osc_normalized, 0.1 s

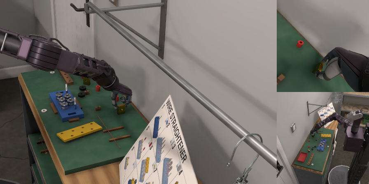R 568 -310 54, 0 0 -100, 100 2 0, 17, tips 13 18 105, 13 58 106, 5 37 62, -8 34 56, -18 33 50. Base. Camera -47 -1505 841, 44 76 -47, 87 -48 3

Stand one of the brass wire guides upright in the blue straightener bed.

[0.000, 0.000, 0.000, 0.000, 0.000, 0.000, 0.96, 0.000, 0.032, -0.008, 0.003, -0.026, -0.006, -0.004, 0.004, -0.008, 0.000, 0.000, -0.010, -0.001, 0.000, -0.007, 0.000, 0.000, 0.000]
